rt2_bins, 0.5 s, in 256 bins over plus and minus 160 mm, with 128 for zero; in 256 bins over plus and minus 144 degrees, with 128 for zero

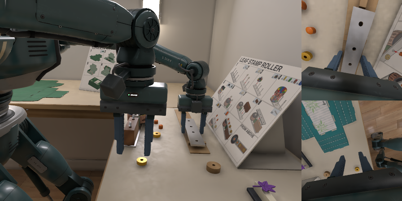R 400 -311 130, 0 0 -100, -99 11 0, 40. L 596 22 20, 1 -1 -100, 100 -7 1, 54. Base. Camera 410 -676 328, 5 96 -28, 100 -4 3

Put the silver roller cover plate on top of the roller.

0 128 128 128 128 128 128 163 128 128 135 128 128 128 177 128 128 128
